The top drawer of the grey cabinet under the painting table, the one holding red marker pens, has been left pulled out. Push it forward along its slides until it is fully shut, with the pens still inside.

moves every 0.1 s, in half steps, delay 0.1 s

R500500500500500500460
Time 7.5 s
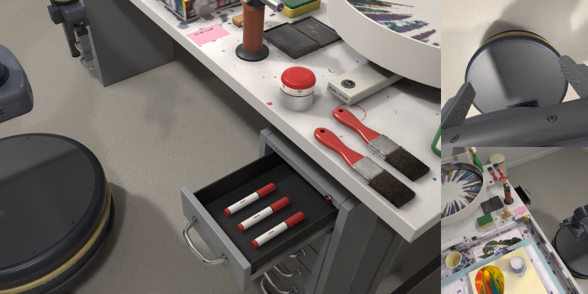C546 R406653487499600499557500418110e355529472

R508502484502500497460
R519506460503498492460
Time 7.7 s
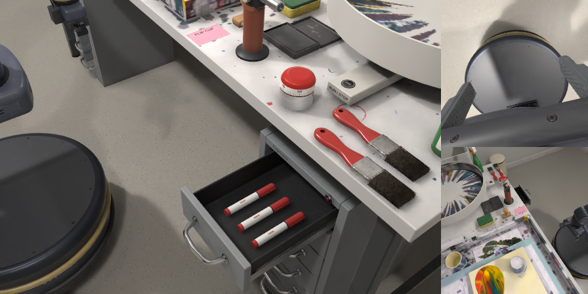C546 R407653487500600500557500418105e355529472

R530512433503496488460
R541518412505494484460
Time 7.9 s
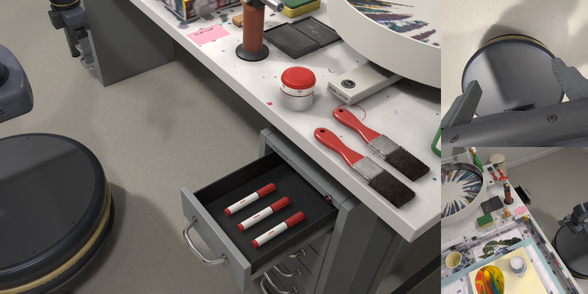C546 R409654481503600501558499418087e355529471

R548520402504494483460
R549520400502496482460
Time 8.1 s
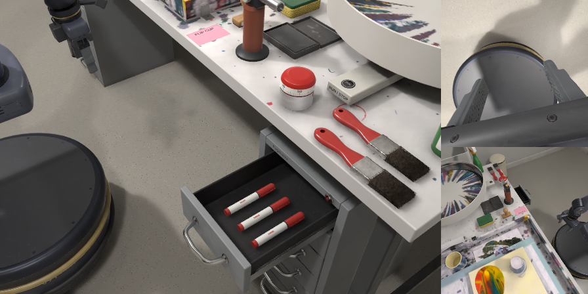C546 R414656471509600504559498420069e358529469

R549522400502496482460
R551522402500496481460
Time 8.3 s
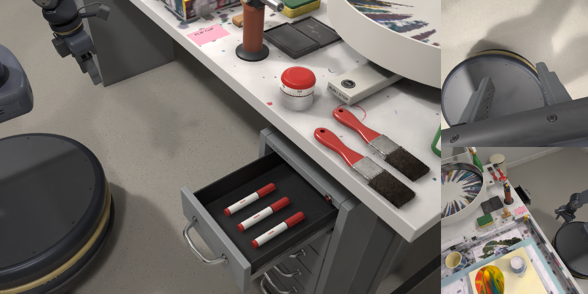C546 R419658461515599506560495420051e362530466

R551522402500496481460
R549522403499498483463
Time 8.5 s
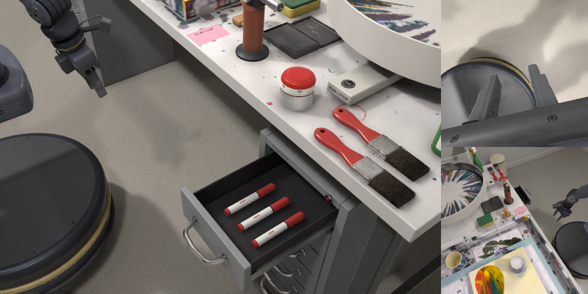C546 R425661451522597507561492421033e368531461

R551522402498498482500
R552522403498498482500
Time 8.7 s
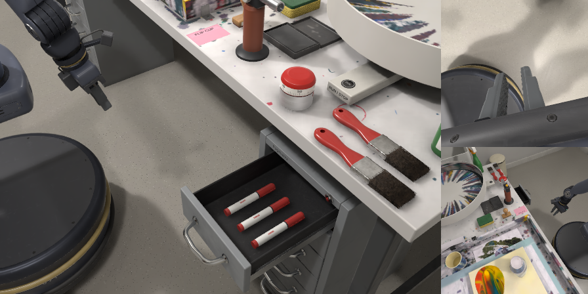C546 R430663440528596507561488422015e373534455

R551522404499496480500
R553524405499496480500
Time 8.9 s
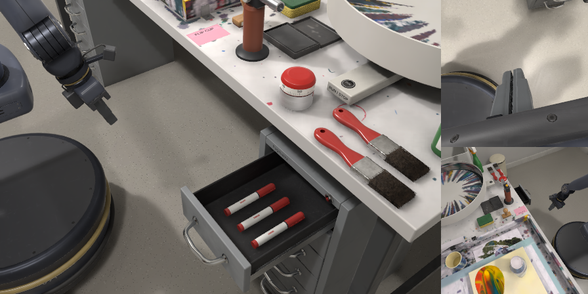C546 R436666430534594508561484422000e378537449

R554524407500496478500
R556522408499496476500
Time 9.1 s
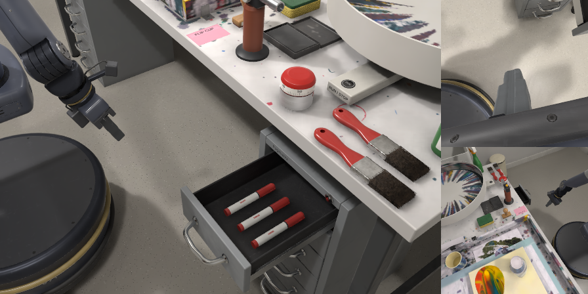C546 R442669419541591508561480423000e382541441

R556520408500496474500
R555522409500494474500
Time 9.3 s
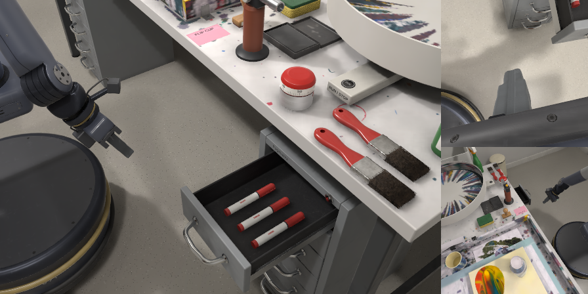C546 R448671409549587509560474424000e385546433

R557522410500494471500
R560522413500496471500
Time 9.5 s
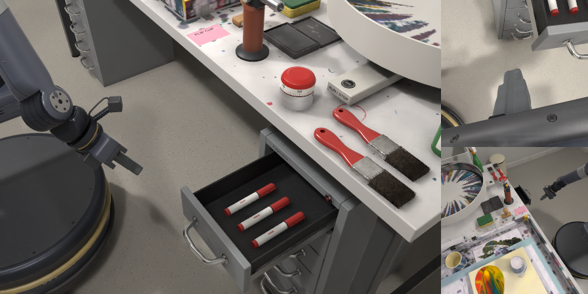C546 R454674399557581511559469425000e388552425

R561522415500496471500
R563524415500494471500
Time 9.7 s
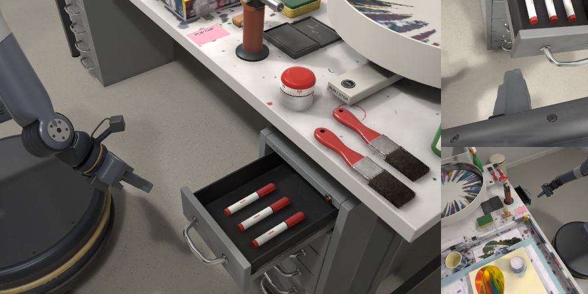C546 R461677389565575512556463426000e390560418

R563524422500494471500
R565522430500496474500
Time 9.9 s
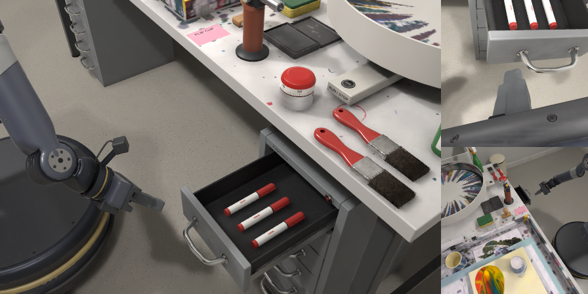C546 R468680380572567514554458427000e392569411

R556518448500496478500
R543514468499496483500
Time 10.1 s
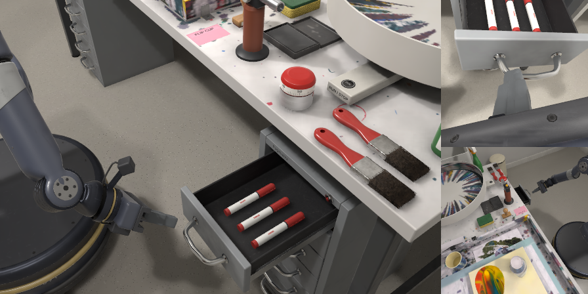C546 R475682373578560516551453428000e395578405

R526508486
R509500497
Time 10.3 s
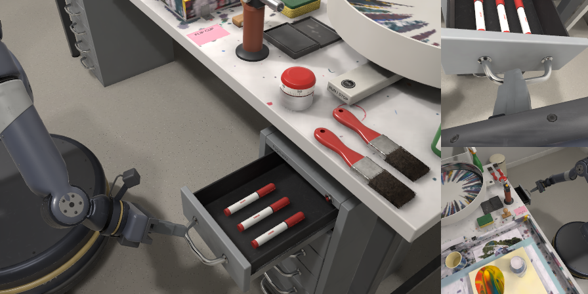C546 R479684370581556517549450428000e396585402

hold
hold
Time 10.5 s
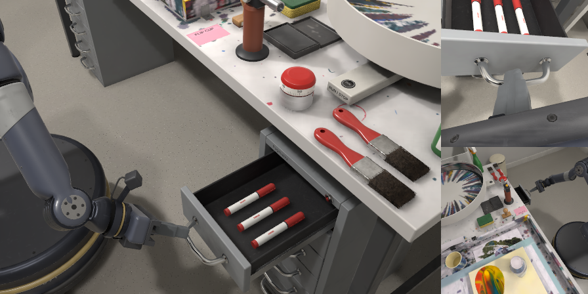C546 R479684369581556517549450428000e397587402

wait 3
R501498503
hold
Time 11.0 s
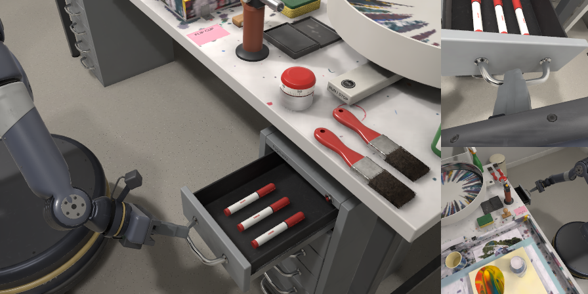C546 R479684369581556517549450428000e397586402

hold
R501498503
R511502509499500497500
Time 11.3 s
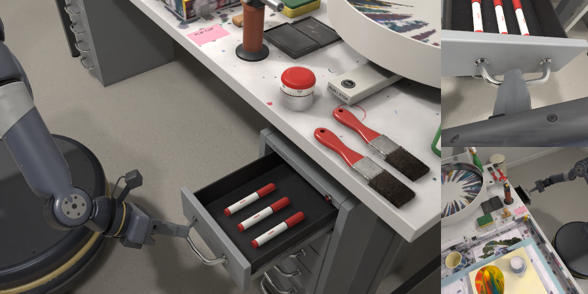C546 R480684370581556517549450428000e397586402

R523508515
R528512519
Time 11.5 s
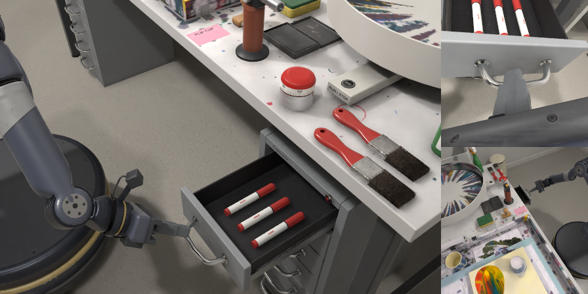C546 R480684370582556517549450428000e397587402

R529510521
R532506524
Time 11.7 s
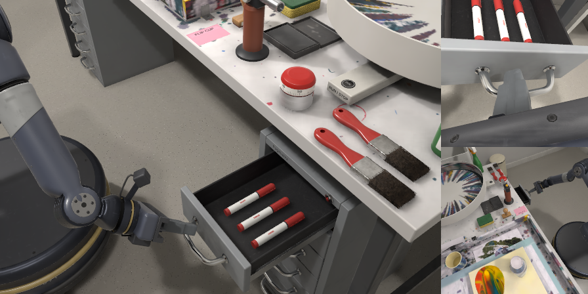C546 R484686372582555517549450429000e399588403

R536500526
R547498534
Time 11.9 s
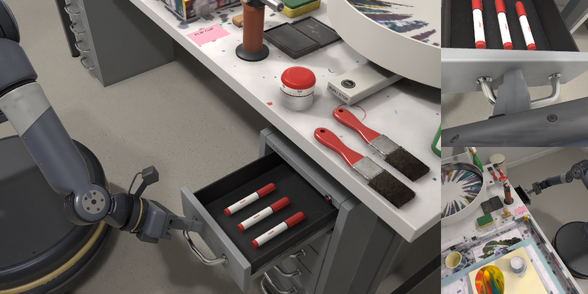C546 R487687375582555516549450429000e401589405

R562498544
R567498547
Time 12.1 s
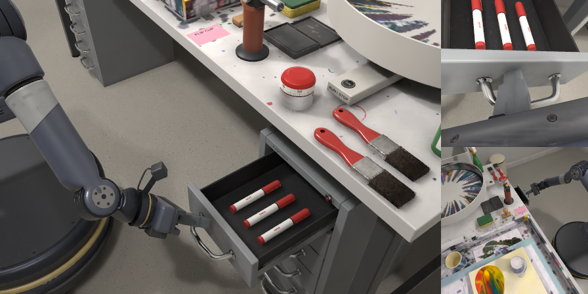C546 R492687378582555516548450428000e404590407

R569498548
R569496548
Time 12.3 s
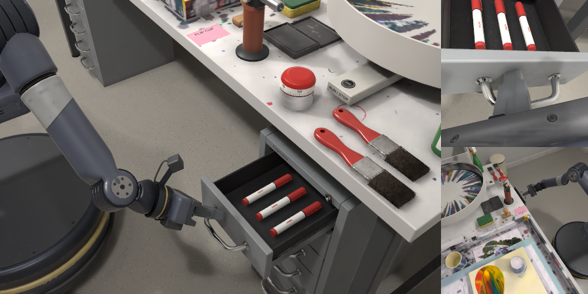C546 R499687383582556516549450429000e408591411

R569496548
R569496548501500498500
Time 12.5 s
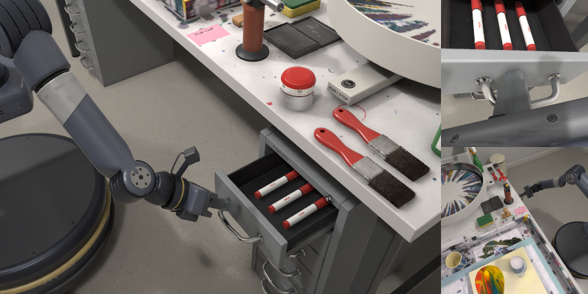C546 R506687388582556516549450429000e412593414

R567496547
R565496547
